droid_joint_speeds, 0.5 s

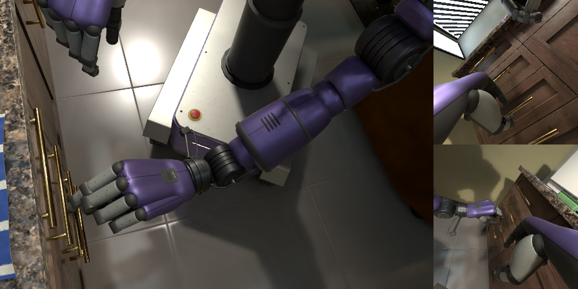R joints -16 34 -15 145 4 -81 36, 446 -339 684, 0 0 -100, 100 0 0, 43, tips 27 34 217, 26 130 219, 11 76 130, -17 70 115, -38 68 104. L joints 25 -7 -48 42 0 35 11, 747 -258 530, 57 -65 -51, -33 38 -86, 13, tips 27 -53 217, 29 -109 218, 10 -76 129, -18 -70 114, -37 -69 103. Torso joints 416. Camera 916 -58 1373, -45 4 -89, -29 94 19

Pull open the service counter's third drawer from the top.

[0.00, 0.00, 0.00, 0.00, 0.00, 0.00, 0.00, 0.74, 0.000, 0.000, 0.000, 0.000, 0.000, 0.000, 0.000, 0.000, 0.000, 0.000, 0.000, 0.000, 0.000, 0.000, 0.000, 0.17, -0.13, -0.13, -0.40, 0.22, 0.22, -0.08, 0.96, -0.001, -0.009, 0.004, 0.001, -0.002, 0.004, -0.001, -0.002, 0.006, -0.001, 0.000, 0.006, 0.001, 0.001, 0.004, -0.001]
